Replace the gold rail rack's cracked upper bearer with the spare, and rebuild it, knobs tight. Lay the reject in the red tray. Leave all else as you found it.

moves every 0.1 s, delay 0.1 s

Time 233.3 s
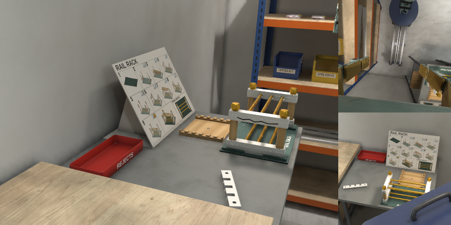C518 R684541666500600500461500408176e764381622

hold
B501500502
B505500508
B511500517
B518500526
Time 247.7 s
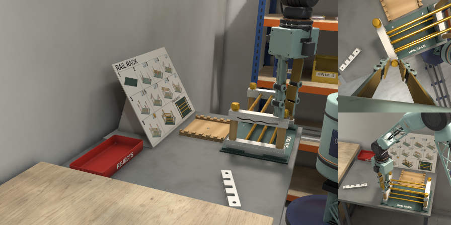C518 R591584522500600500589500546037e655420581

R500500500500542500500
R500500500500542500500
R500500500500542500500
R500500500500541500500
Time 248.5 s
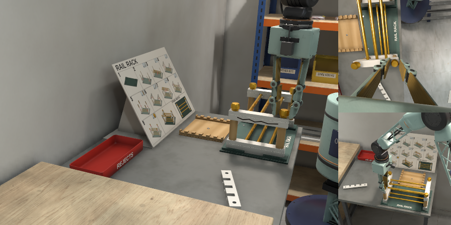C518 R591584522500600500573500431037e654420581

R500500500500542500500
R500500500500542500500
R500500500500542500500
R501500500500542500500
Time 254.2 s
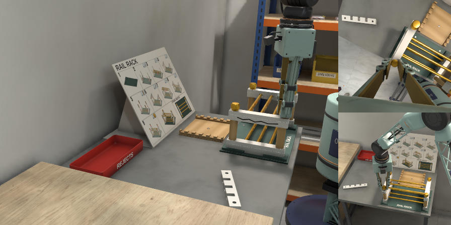C518 R591584522500600500490500600026e655420582

R500500500500492500500
hold
hold
hold
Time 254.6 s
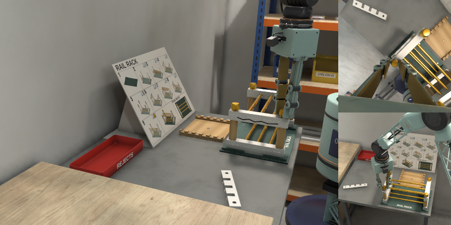C518 R591584522500600500477500597036e655420582

hold
R500500500500517500500
R500500500500534500500
R500500500501542500500
R500500500501543500500
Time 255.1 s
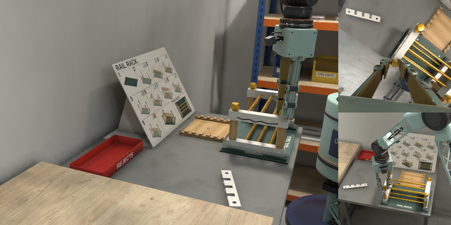C518 R591584522500600500508500600036e655420581

R500500500500542500500
R500500500500542500500
R500500500500542500500
R500500499500542500500
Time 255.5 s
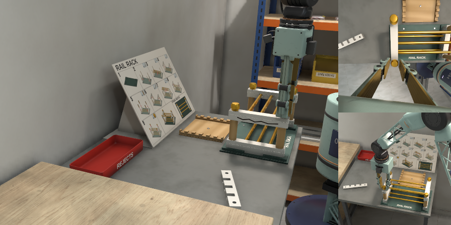C518 R591584522500600500565500576036e655420581

R501500500500542500500
R500500500500542500500
R500500500500542500500
R500500500500542500500
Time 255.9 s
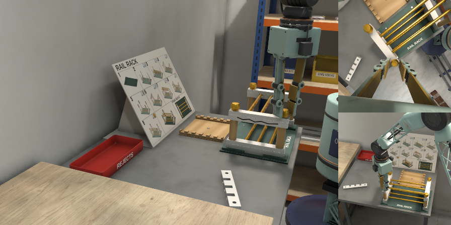C518 R591584522500600500597500524036e655420581

R500500500500542500500
R500500500500541500500
R500500500500542500500
R500500500500542500500
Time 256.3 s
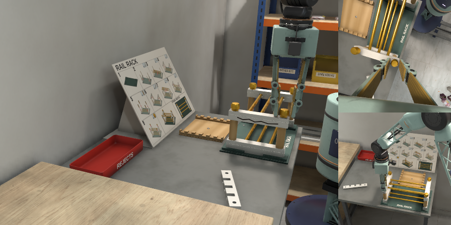C518 R591584522500600500593500464036e655420581

R500500500500542500500
R500500500500542500500
R500500500500542500500
R500500500500541500500
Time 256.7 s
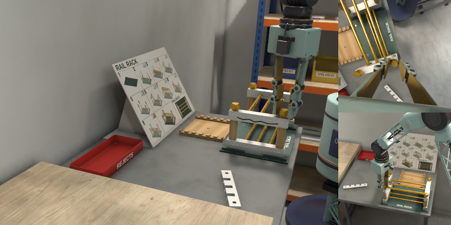C518 R591584522500600500555500416036e655420582

R500500500500541500500
R500500500500542500500
R500500500500542500500
R500500500500542500500
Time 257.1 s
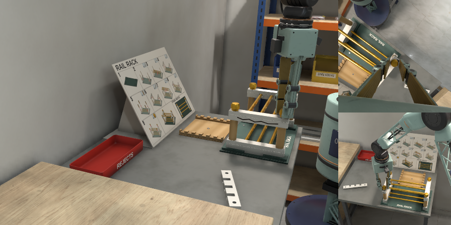C518 R591584522500600500496500400036e655420582

R500500500500542500500
R500500500500542500500
R500500500500542500500
R500500500500542500500
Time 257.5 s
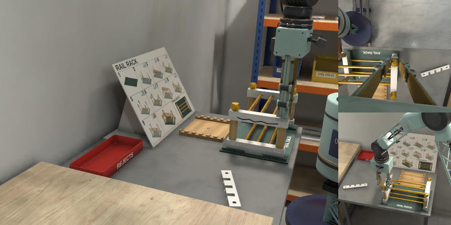C518 R591584522500600500439500421036e655420582

R500500500500542500500
R500500500500541500500
R500500500500541500500
R500500500500542500500
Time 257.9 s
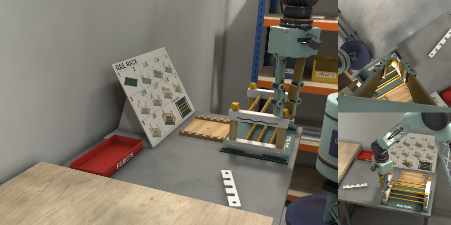C518 R591584522500600500405500470036e655420581

R500500500500542500500
R500500500500537500479
R500500500500522500500
R500500500500508500500
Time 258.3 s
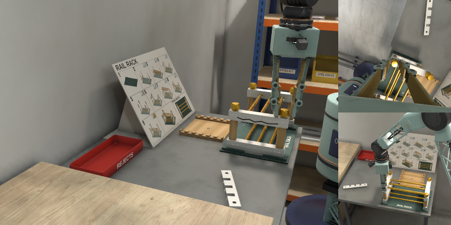C518 R591584522500600500403500526034e655420582

hold
hold
hold
hold
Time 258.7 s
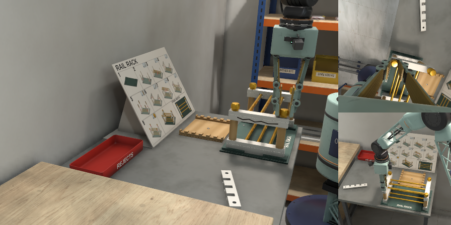C518 R591584522500600500404500528026e655420581

R500500500500483500500
R500500500500466500500
R500500500500458500500
R500500500500458500500
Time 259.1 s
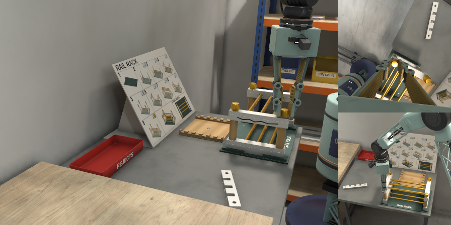C518 R591584522500600500401500489026e655420581

R500500500500458500500
R500500500500458500500
R500500500500458500500
R500500500500458500500
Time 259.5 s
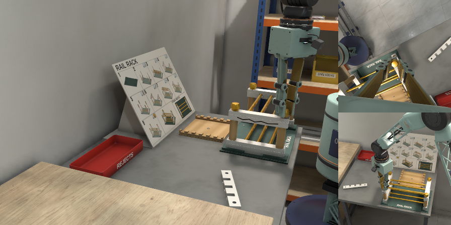C518 R591584522500600500420500440026e655420581

R500500500500458500500
R500500500500458500500
R500500500500458500500
R500500500500458500500
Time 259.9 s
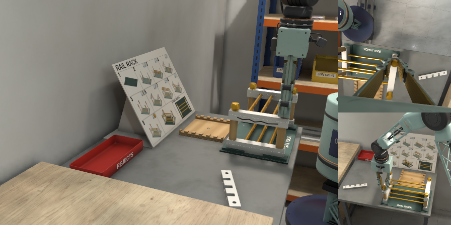C518 R591584522500600500478500403026e655420581

R500500500500458500500
R500500500500458500500
R500500500500458500500
R500500500500458500500
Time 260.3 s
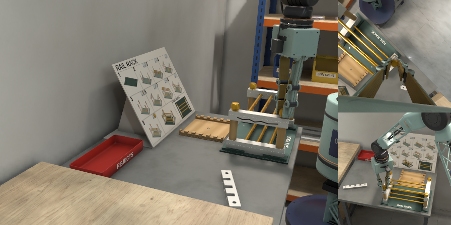C518 R591583522500600500531500405026e655420582

R500500500500458500500
R500500500500459500500
R500500500500459500500
R500500500500458500500
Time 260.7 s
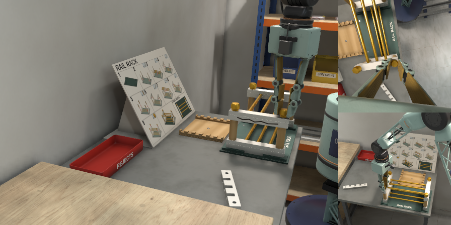C518 R591583522500600500584500446026e655420582

R500500499500458500500
R500500499500458500500
R500500500500458500500
R500500500500458500500
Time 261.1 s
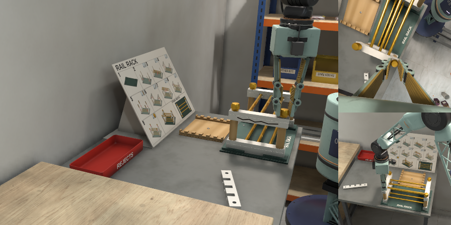C518 R591583522500600500600500505026e655420581

R500500500500458500500
R500500500500458500500
R500500500500458500500
R500500500500458500500
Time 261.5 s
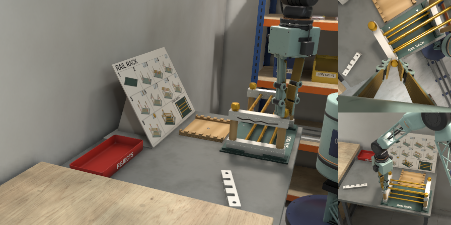C518 R591583522500600500578500562026e655420582

R500500500500458500500
R500500500500458500500
R500500500500458500500
R500500500500458500500
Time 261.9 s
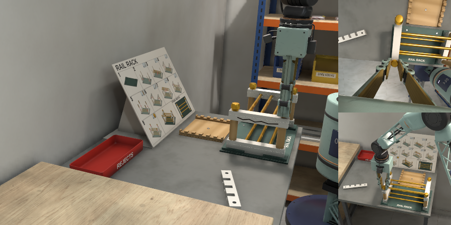C518 R591583522500600500528500596026e655420582

R500500500500458500500
R500500500500463500510
R500500500500478500500
R500500500500492500500
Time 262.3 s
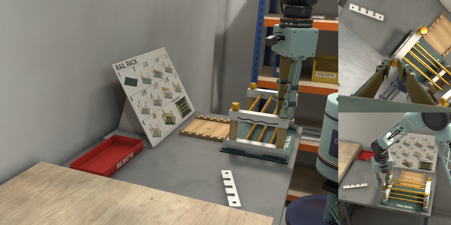C518 R591583522500600500478500598027e655420582

hold
hold
hold
hold
R500500500500517500500
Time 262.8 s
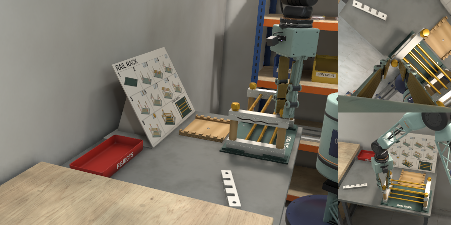C518 R591583522500600500477500597036e655420582

R500500500500534500500
R500500500500542500500
R500500500500543500500
R500500500500542500500
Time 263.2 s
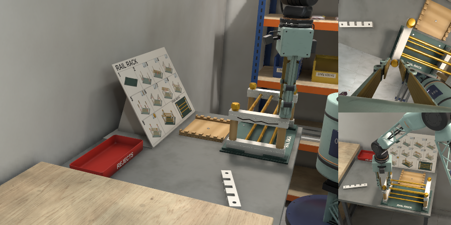C518 R591583522500600500524500597036e655420582

R500500500500542500500
R500500500500542500500
R500500500500542500500
R500500500500542500500
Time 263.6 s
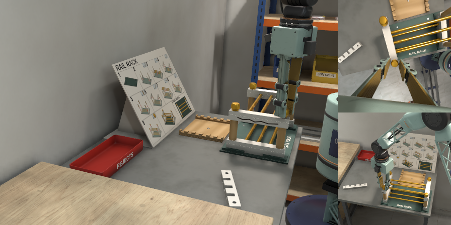C518 R591583522500600500576500565036e655420582

R500500500500542500500
R500500500500542500500
R500500500500542500500
R500500500500541500500
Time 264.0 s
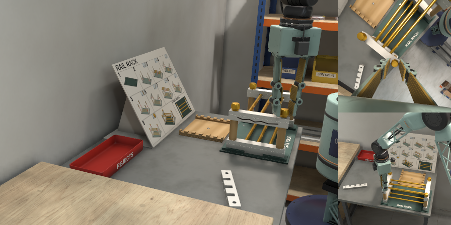C518 R591583522500600500600500501036e655420582

R500500500500541500500
R500500500500542500500
R500500500500542500500
R500500500500542500500
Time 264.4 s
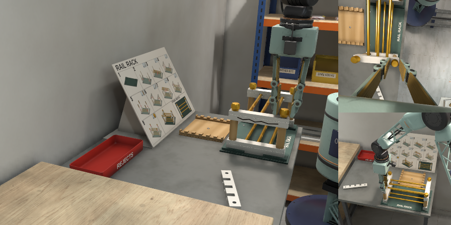C518 R591583522500600500582500443036e655420582

R500500500500542500500
R500500500500542500500
R500500500500542500500
R500500500500542500500
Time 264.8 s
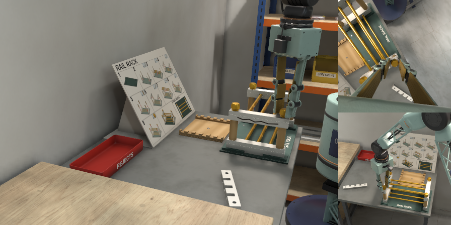C518 R591583522500600500541500409036e655420582

R500500500500541500500
R500500500500541500500
R500500500500542500500
R500500500500542500500
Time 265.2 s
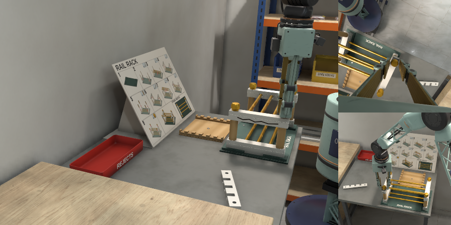C518 R591583522500600500474500404036e655420581

R500500500500542500500
R500500500500542500500
R500500500500542500500
R500500500500542500500
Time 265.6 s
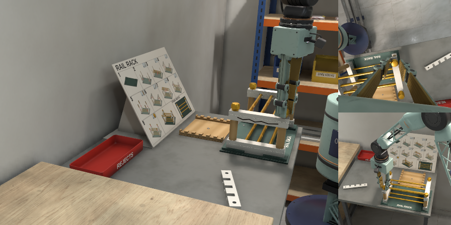C518 R591583522500600500423500436036e655420581

R500500500500542500500
R500500500500542500500
R500500500500542500500
R500500500500542501500
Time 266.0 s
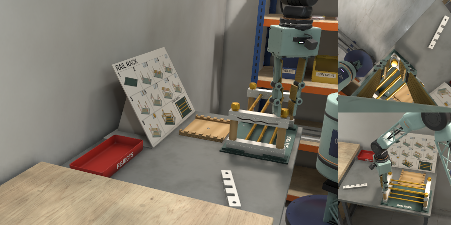C518 R591583522500600500400500493036e655420581

R501500500500537501479
R501500500500522500500
R500500500500508500500
hold
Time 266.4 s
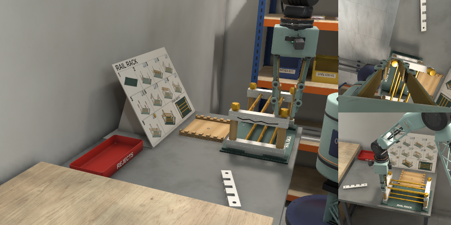C518 R591583522500600500404500529027e655420581

hold
hold
hold
R500500500500483500500
R500500500500465500500
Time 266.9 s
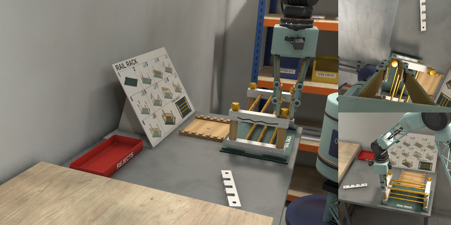C518 R591583522500600500404500528026e655420581

R500500500500458500500
R500500500500458500500
R500500500500458500500
R500500500500458500500
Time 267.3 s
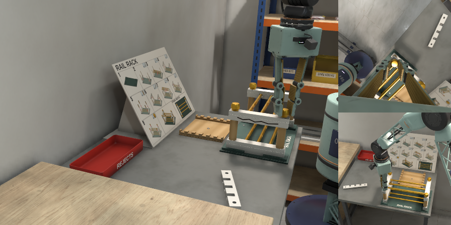C518 R591583522500600500406500466026e655420582

R500500500500458500500
R500500500500458499500
R500500500500459499500
R500500500500459500500
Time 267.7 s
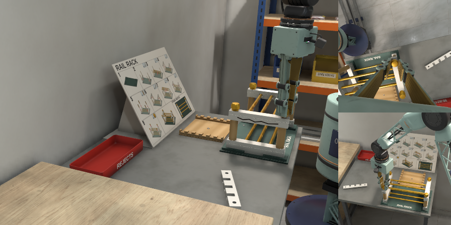C518 R591583522500600500443500418026e655420582

R500500500500458500500
R500500500500458500500
R500500500500458500500
R500500500500458500500
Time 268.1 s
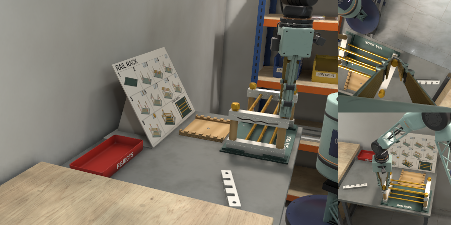C518 R591583522500600500493500400026e655420582

R500500500500458500500
R500500500500458500500
R500500500500458500500
R500500500500458500500
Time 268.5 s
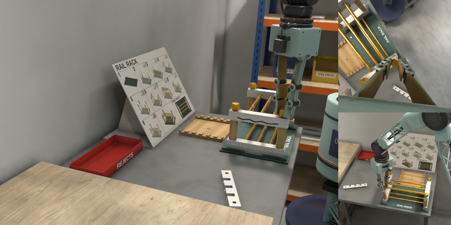C518 R591583522500600500558500419026e655420582

R500500500500458500500
R500500500500458500500
R500500500500458500500
R500500500500458500500
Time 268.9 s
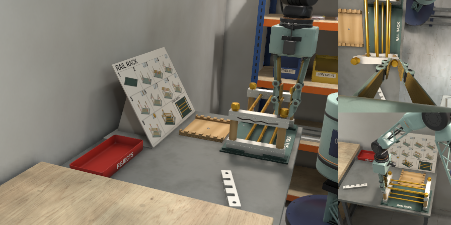C518 R591583522500600500592500460026e655420582

R500500500500458500500
R500500500500458500500
R500500500500458500500
R500500500500458500500
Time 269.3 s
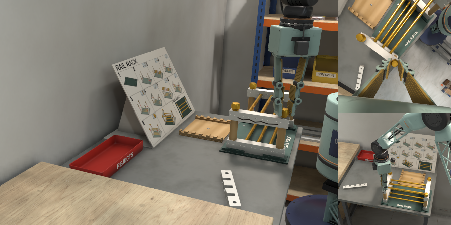C518 R591583522500600500598500521026e655420582

R500500500500458500500
R500500500500458500500
R500500500500458500500
R500500500500459500500
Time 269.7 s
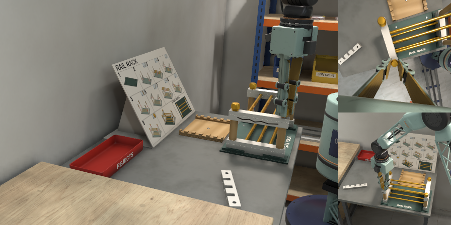C518 R591583522500600500568500574026e655420582

R500500500500458500500
R500500500500458500500
R500500500500458500500
R500500500500463500510
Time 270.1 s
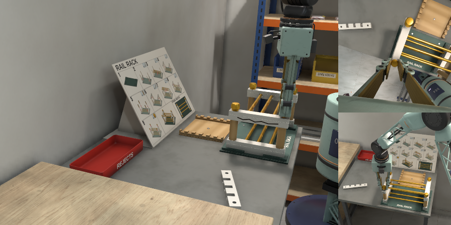C518 R591583522500600500505500600026e655420582

R500500500500478500500
R500500500500492500500
hold
hold
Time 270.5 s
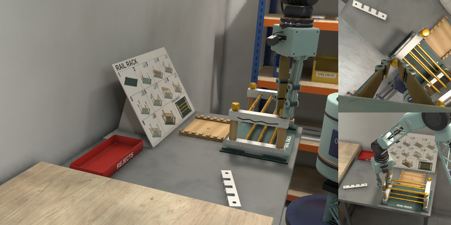C518 R591583522500600500477500597036e655420582

hold
hold
R500500500500517500500
R500500500500534500500
R500500500500542500500
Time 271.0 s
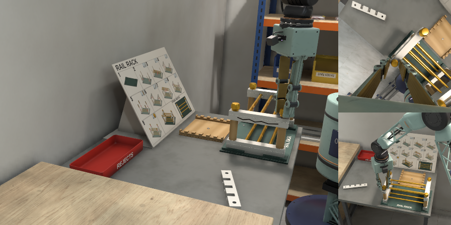C518 R591583522500600500493500600036e655420582

R500500500500543500500
R500500500500542500500
R500500500500542500500
R500500500500542500500
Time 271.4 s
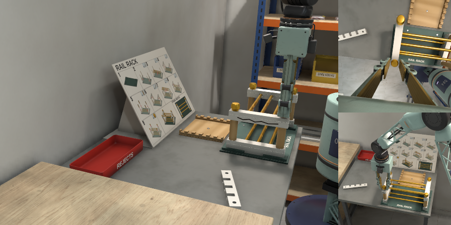C518 R591583522500600500552500585036e655420582

R500500500500542500500
R500500500500541500500
R500500500500542500500
R500500500500542500500
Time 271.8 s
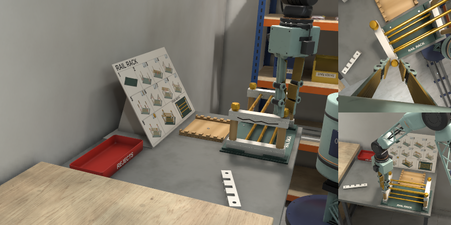C518 R591583522500600500592500539036e655419582

R500500500500542500500
R500500500500542500500
R500500500500542500500
R500500500500542500500
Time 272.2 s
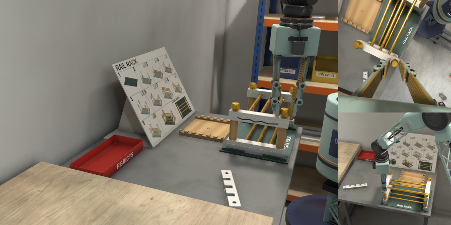C518 R591583522500600500598500478036e655419582

R500500500500541500500
R500501500500541500500
R500501500500542500500
R500500500500542500500
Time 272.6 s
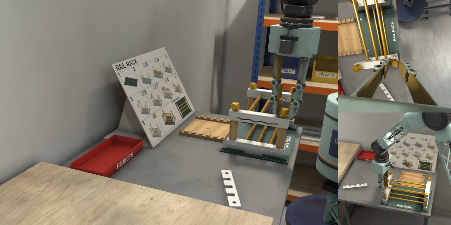C518 R591583522500600500573500431036e655419582

R500500500500542500500
R500500500500542500500
R500500500500542500500
R500500500500542500500
